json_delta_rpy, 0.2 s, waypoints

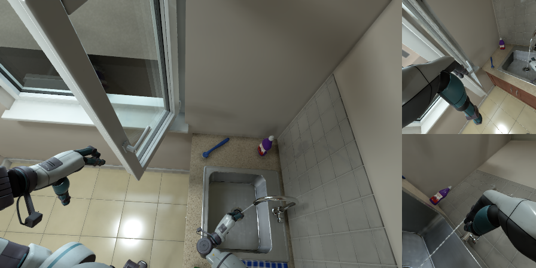R 642 -346 268, 68 -47 -56, 61 -5 79, 0, tips 22 49 154, 29 65 155, 6 64 155. L 367 197 877, 0 0 -100, -100 0 0, 119, tips 21 14 152, 30 -130 154, 6 -130 154. Camera 343 -168 1541, 45 17 -88, 47 -88 7

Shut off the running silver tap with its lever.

{"right": {"position": {"x": -5.9, "y": -58.8, "z": 16.4}, "rotation": {"roll": -2.4, "pitch": -4.4, "yaw": -2.4}, "thumb": {"thumb_x": 1.0, "thumb_y": 13.0, "thumb_z": -5.0}, "index": {"index_x": 0.0, "index_y": -9.0, "index_z": -4.0}, "middle": {"middle_x": 0.0, "middle_y": -4.0, "middle_z": -2.0}}, "left": {"position": {"x": -0.1, "y": 0.5, "z": 0.5}, "rotation": {"roll": 0.1, "pitch": -0.1, "yaw": 0.0}}}
